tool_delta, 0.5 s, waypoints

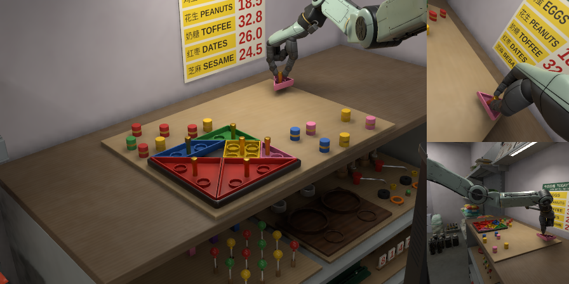R 185 641 1698, -4 100 2, -91 -5 40, 3, tips 19 40 149, 22 70 150, 8 53 82, -13 49 73. Base. Camera 726, -2 46 89, 100 4 0

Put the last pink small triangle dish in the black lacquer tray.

R552505461501499509497t501506499i501494498m500501497r500502497 B500500500
